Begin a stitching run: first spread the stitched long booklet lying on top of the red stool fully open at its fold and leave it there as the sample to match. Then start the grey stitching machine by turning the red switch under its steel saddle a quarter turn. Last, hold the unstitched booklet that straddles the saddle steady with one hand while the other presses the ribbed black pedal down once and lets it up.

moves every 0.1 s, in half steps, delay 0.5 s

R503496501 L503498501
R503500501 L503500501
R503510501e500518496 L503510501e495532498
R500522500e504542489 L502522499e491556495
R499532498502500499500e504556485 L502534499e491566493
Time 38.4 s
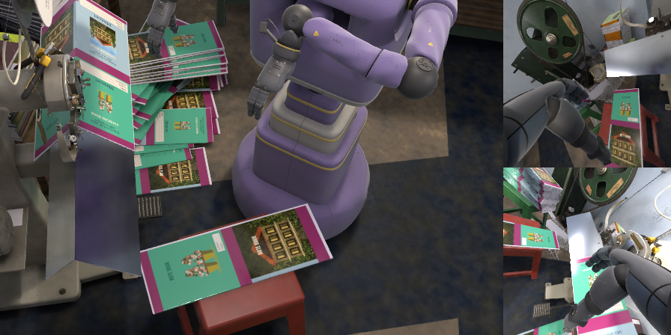C556 R455785544501600501452501412083t517489604i526592607m507592607e458763637 L521760472500600501547499588083t517511604i526408607m507408607e602725461

R498544496504500498500e501552487 L502538499e489570494
R500558496504500498500e500546491 L503546501e488576492
R500562496504500498500e497542493 L503550501e491574493
R500554496504500498500e494540492 L503542501e490566491
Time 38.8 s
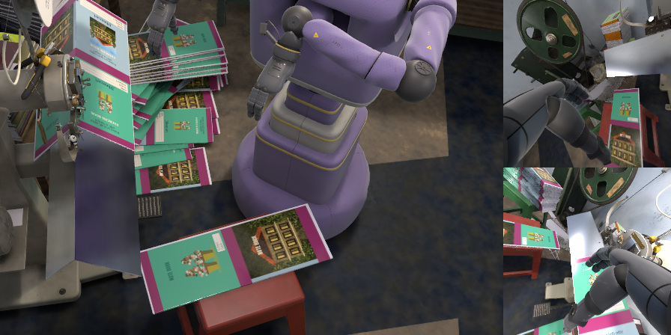C556 R455787544501600501453501412083t517489604i526592607m507592607e459764636 L521763472500600501547499588083t517511604i526408607m507408607e602728460

R498548496504500498500e493538490 L503538501e488560492
R498548496504500498500e493536490 L501538502e488558492
R498546496504500498500e492536491 L503536501e488556492
R500548496504500498500e491538489 L503538501e490558491
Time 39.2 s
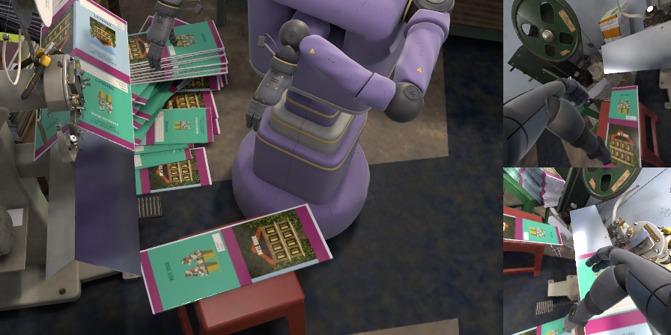C556 R454799543502600503453504412083t517489604i526592607m507592607e460776634 L520773472500600501547499588083t517511604i526408607m507408607e599743459

R500550496506500498500e493538488 L503540501e488560492
R501544497e493536490 L503534501e488552492
R499544498504500498500e492534491 L503534501500502500500e489548490
R498550496505500496500e491538489 L503538501e490544487
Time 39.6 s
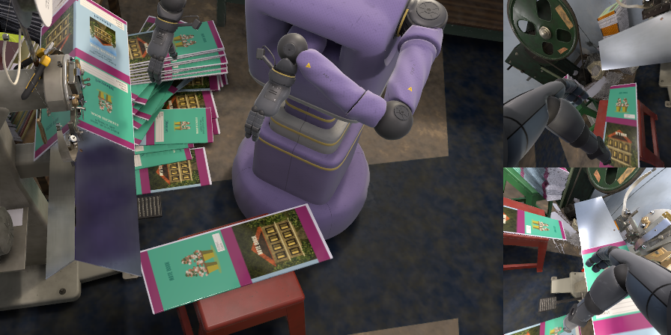C556 R453811542504600506453507412083t517489604i526592607m507592607e459785633 L520782472500600501547499588083t517511604i526408607m507408607e597757457

R498552496e493538488 L503538501500500500500e491538484
R500550496504500498500e493538488 L503536501e490532482
R500552496506500498500e490538487 L503538501e492528482
R500552496506500498500e490538487 L503540501e494526481
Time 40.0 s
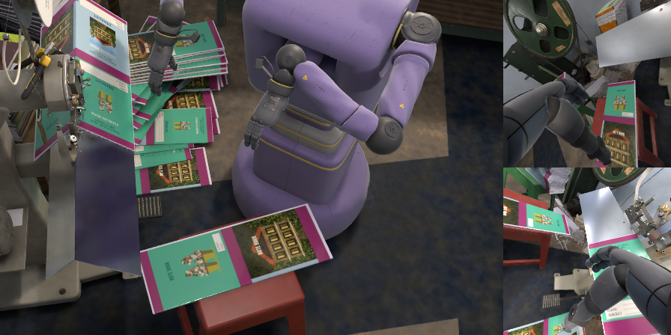C556 R453822541505599509453511412083t517489604i526592607m507592607e458793631 L520791472500600501547499588083t517511604i526408607m507408607e594770455

R501550497506500498500e493538488 L503536503e492526482
R499550498506500498500e493536488 L505536502e492526482
R498550496506500498500e490536487 L505536502e492524482
R498542496504500498500e490536487 L503530501e490522482
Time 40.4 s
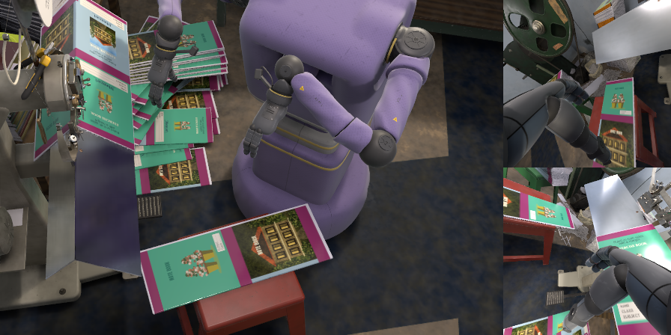C556 R452834540508599513453515413083t517489604i526592607m507592607e457802629 L520800472500600501547499588083t517511604i526408607m507408607e592778452

R501530497502500499500e491532489 L503518501e487520484
R503516501502500499500e494520492 L503508503e492510491
Re496504495 L503500503
L503496503498500501500
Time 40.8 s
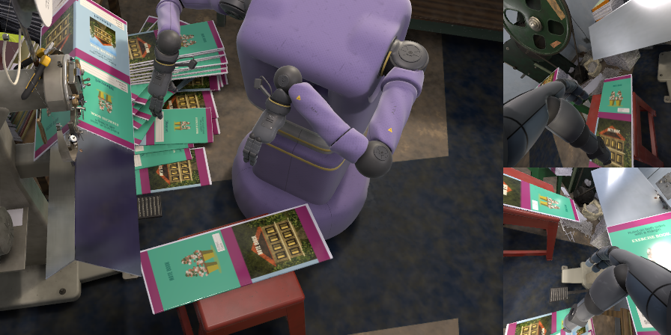C556 R452846539510598517454520414083t517489604i526592607m507592607e455810627 L520809472500600501547499588083t517511604i526408607m507408607e590784448

hold
hold
hold
R507504491499498498500 L503510492503496501500e509496496
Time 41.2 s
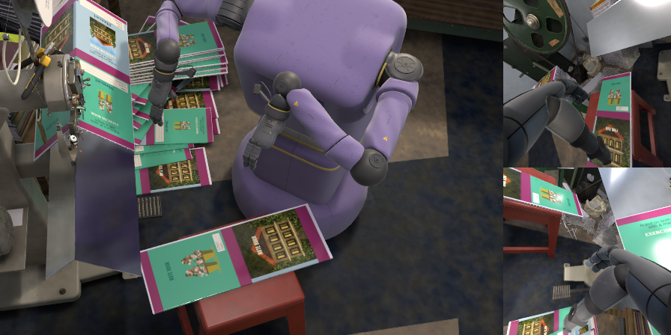C556 R452852538511598519454522414083t517489604i526592607m507592607e454817625 L520812472500600501547499588083t517511604i526408607m507408607e588788444

R512512477498494496500 L503522481504492500500e520488491
R521524458499488494500 L501542462509488500500e532484488
R529536442498482490500e460506443 L498562446513482501500e539488485
R536540432496480491500e475532432 L500572435516478502500e536510489
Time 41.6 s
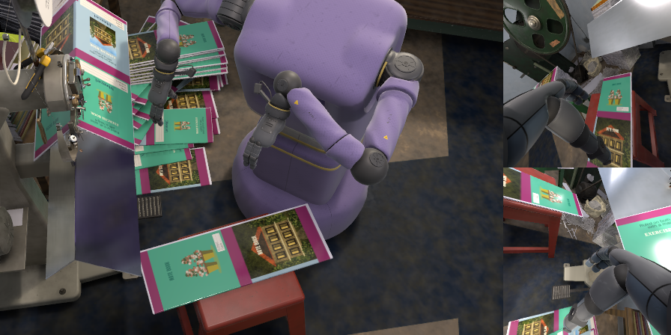C556 R452852539511598519454522414083t517489604i526592607m507592607e454817625 L521812472500600501547500588083t517511604i526408607m507408607e588787445

R541540430495478493500e493554429 L499570433514476503500e530532494
R547538427494478496500e509568424 L501572432513474501500e523542499
R551536426495476498500e518572420 L500574430515474500500
R553534427494476501500 L501574428515472500500
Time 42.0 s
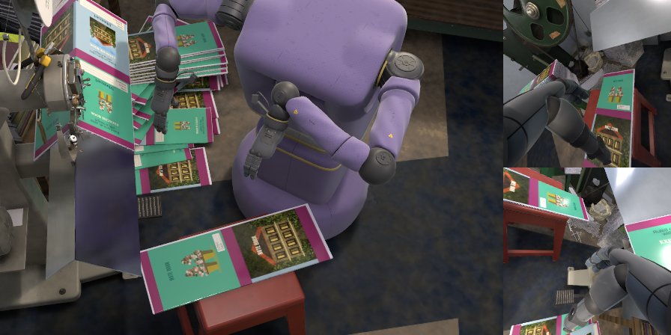C556 R455857532513597519460523411083t517489604i526592607m507592607e450816620 L520820466500600505541495591083t517511604i526408607m507408607e592785443

R554532429494476502500 L503572427513470501500
R556532428495474504500 L504572429513470501500
R556532428493474505500 L504574429514470498500
R557532430492474506500 L503576431514468498500
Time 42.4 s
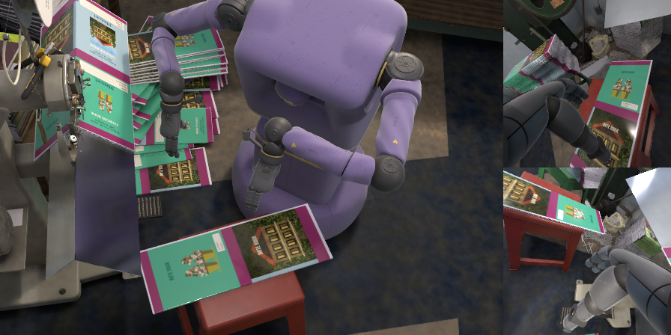C556 R464866516515597518477521405083t517489604i526592607m507592607e448826605 L520837452498599516523485596083t517511604i526408607m507408607e599790441

R557532431492474508500 L503578436513468499500
R556534434494474507500 L503580442513470499500
R553536437494474507500 L503578451511472500500
R541536454493478505500 L500568465508478499500
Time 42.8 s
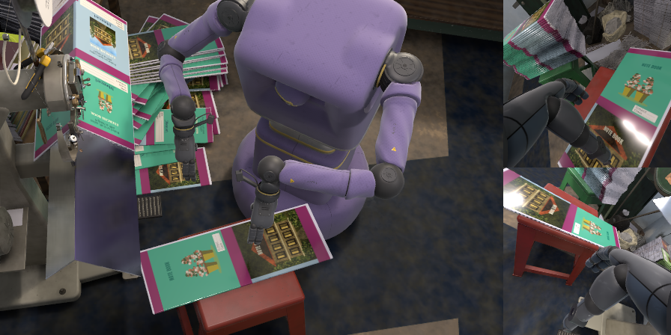C556 R476874499509598517496518402083t517489604i526592607m507592607e453838588 L520854436494596527501473596083t517511604i526408607m507408607e601799442

R526534474493484505500 L499554478506486499500
R512524488494490502500 L500532491504492498500
R505512496498494501500 L503514497502494499500
L502504499
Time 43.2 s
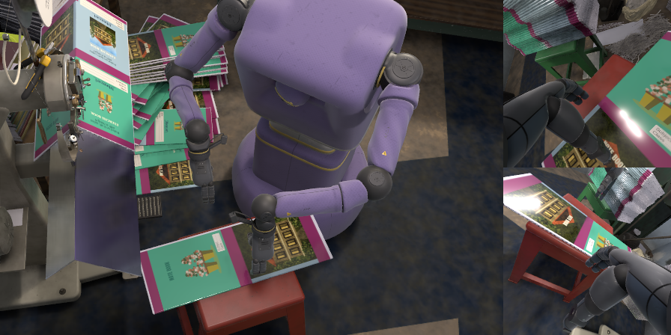C556 R488882484500599514515513402083t517489604i526592607m507592607e460845573 L521872422489593535478463590083t517511604i526408607m507408607e596807446

hold
R501498502
hold
hold
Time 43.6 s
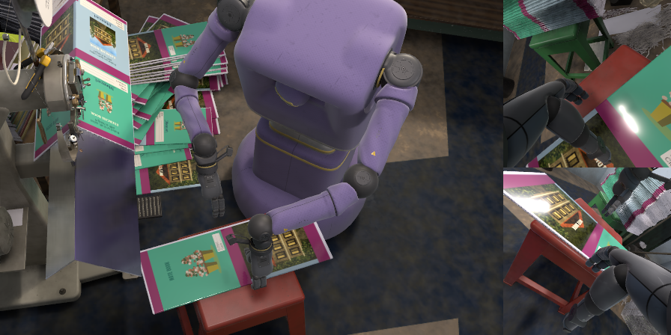C556 R492889478496599510525510404083t517489604i526592607m507592607e464847566 L521883419487591539469459586083t517511604i526408607m507408607e589812451

hold
L502494504
R503496503
L503494503
R501496502
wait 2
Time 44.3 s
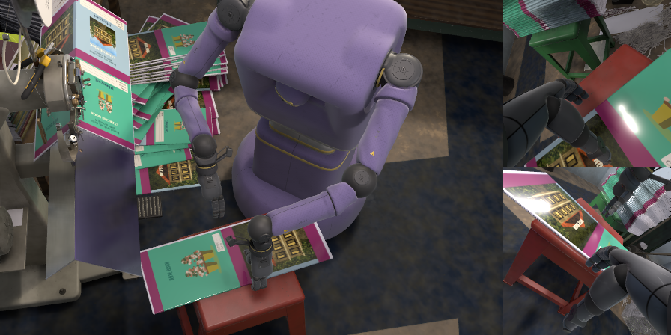C556 R492889478496599510526510404083t517489604i526592607m507592607e464847566 L521884418486591539468459585083t517511604i526408607m507408607e588813451

R501512506 L483510505500502500500
R500526511 L465524509
R500528511 L472530510498502501500
R500522504 L489528505
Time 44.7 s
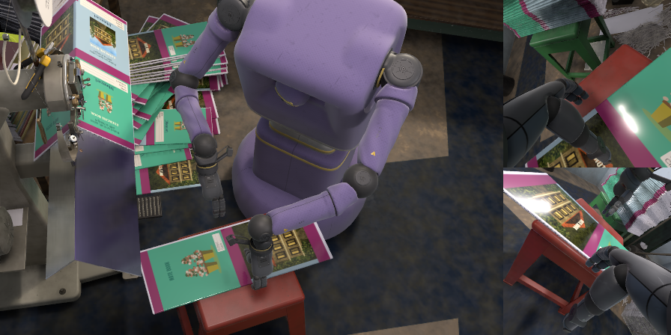C556 R492889478496599510526511404083t517489604i526592607m507592607e464847566 L521883419486591539468459585083t517511604i526408607m507408607e589813451

R501516502 L500522500
R503510501 L501514502
R503504501 L503506501
R500500500 L503502503
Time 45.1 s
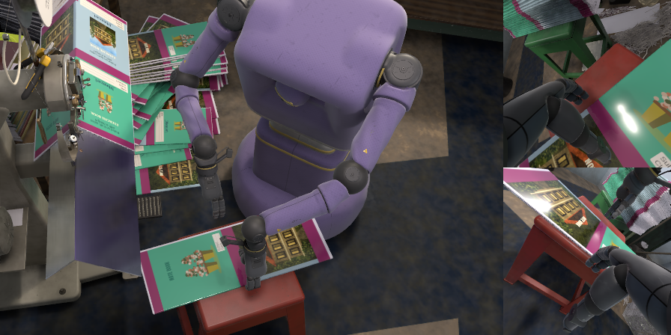C556 R492893480496599510526510404083t517489604i526592607m507592607e465848568 L516887420487591539469459586083t517511604i526408607m507408607e583813454

hold
hold
hold
Lm500498500
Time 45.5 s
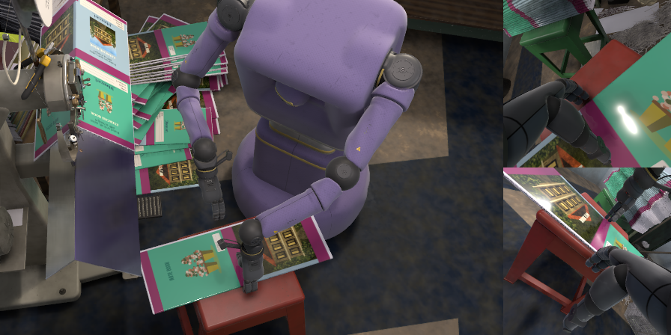C556 R492896480496599510526511404083t517489604i526592607m507592607e466848569 L515892420487591538469459586083t517511604i526408607m507408607e578815458

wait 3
L500498511
L498494520m500497500
L497494528503500501500m500498500
R503496501 L496496530
L496496530
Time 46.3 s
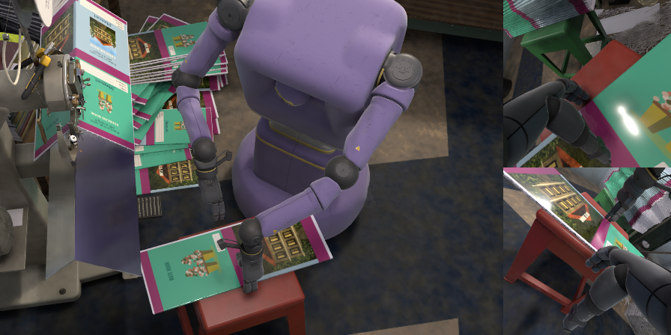C556 R492896480496599510526510404083t517489604i526592607m507592607e466848569 L515892420487592538469460586083t517511604i526409607m507409607e578815459

L493498529m500501500
R503496497 L495502519i500503500
R504496494 L497504512
R506496489 L500504509m500502501
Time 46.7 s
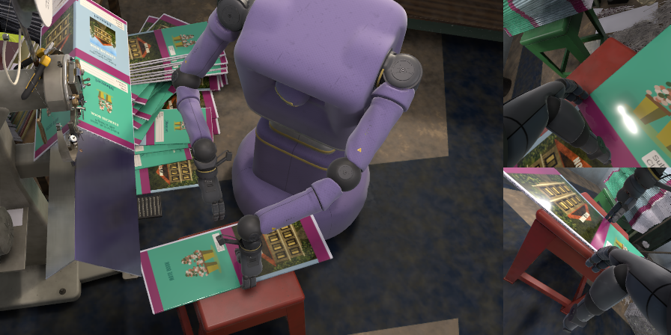C556 R492896480496599510526510404083t517489604i526592607m507592607e466848569 L514892423487591538469460586083t517511604i526406606m507406606e579816458

R507496486 L501504508i500503501
R505498487 Li500504501m500502501
R504498489 L501504508
R505494491 Lm500503501
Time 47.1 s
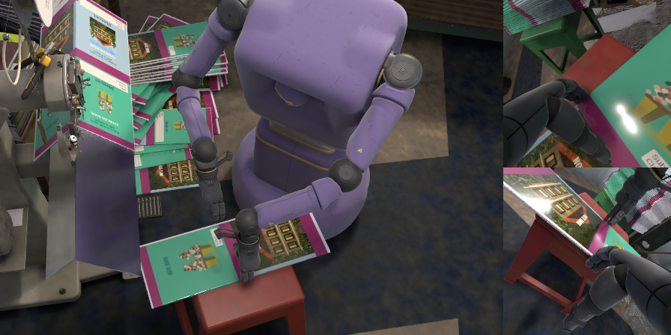C556 R493896479496599510526510404083t517489604i526592607m507592607e466848568 L513892428487592538469460586083t517511604i526406606m507406606e580817458

R504490494i500503499 Li500505501
R502488495497500499500i500505499
R502488495494500496500i500506499 Lm500504501
R503490497487500495500 Li500505501
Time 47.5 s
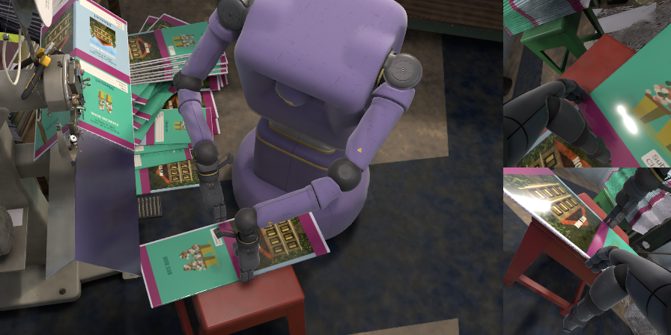C556 R494896477496599510526511404083t517489604i526590607m507590607e467849565 L512892428487592537469461586083t517511604i526406606m507406606e580817458

R503494497480500494500i500507498 L501504508i500506501
R502498499474500491500i500509498 Li500506502
R502498499472500490500 Lm500504502
R503496497469500489500i500510497
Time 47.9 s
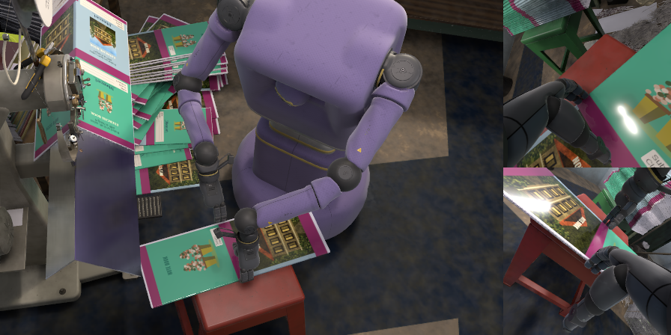C556 R494895476497599509526510404083t517489604i526588607m507588607e467849565 L512892428487592537469461587083t517511604i526407606m507407606e580817458

R502496495469500489500i500511497
R504494494467500488500i500512497
R503494492464500487500i500513496 Li500507501m500505501
R505494491464500487500i500514496
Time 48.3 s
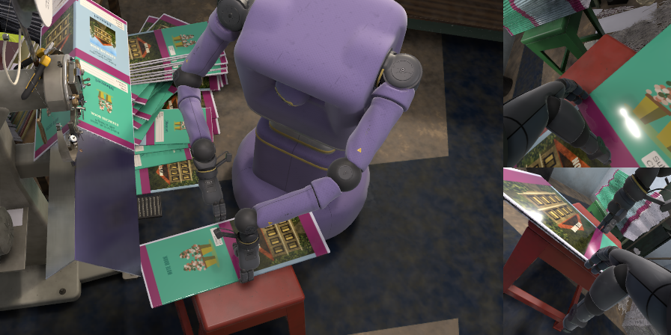C556 R494896476502600496526495404083t517489604i526588607m507588607e467849570 L512892428487592537469461587083t517511604i526407606m507407606e580817458

R506494489464500487500i500515496 Lm500506501
R506494489464500487500
R505496487464502487500i500515495 Li500509502m500507502
R506498484466502487500i500514495
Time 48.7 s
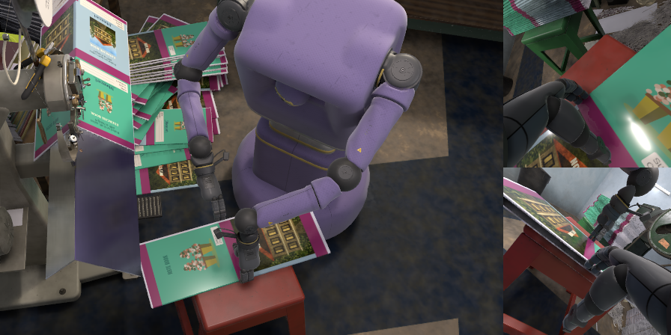C556 R494896476510596473526472408083t517489604i526587607m507587607e467850579 L512892427487592537469461587083t517511604i526407607m507407607e580817458

R503500488467502488500 Lm500506502
R502502488467502488500i500508497
R506502489468500488500i500507498
R507502486471500489500i500506498 L503504507m500502500
